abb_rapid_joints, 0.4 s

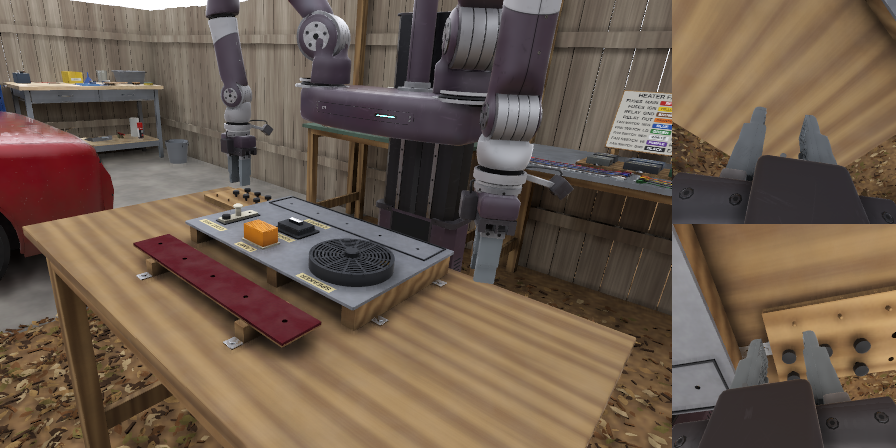R joints 65 33 46 112 -3 -10 -62, 160 -398 100, 0 1 -100, 0 -100 -1, 36. L joints 40 19 55 108 -1 -2 -97, 247 344 133, 0 0 -100, -85 -53 0, 35. Torso joints 893. Base. Camera 839 573 413, -70 -63 -35, -68 73 5
T_ROB_R: MoveAbsJ [65.0,32.8,46.1,111.6,-2.7,-10.0,-62.3], vmax, fine, tool0;
T_ROB_R: g_MoveTo 36.4;
T_ROB_L: MoveAbsJ [40.0,18.9,54.8,107.6,-1.4,-1.6,-96.9], vmax, fine, tool0;
T_ROB_L: g_MoveTo 34.5;
Set_torso [892.9];
Set_base [0.0,0.0,0.0];

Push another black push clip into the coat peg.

T_ROB_R: MoveAbsJ [82.8,39.2,42.9,102.0,1.6,-3.9,-84.4], vmax, fine, tool0;
T_ROB_L: MoveAbsJ [40.0,18.9,54.9,107.6,-1.2,-1.6,-97.1], vmax, fine, tool0;
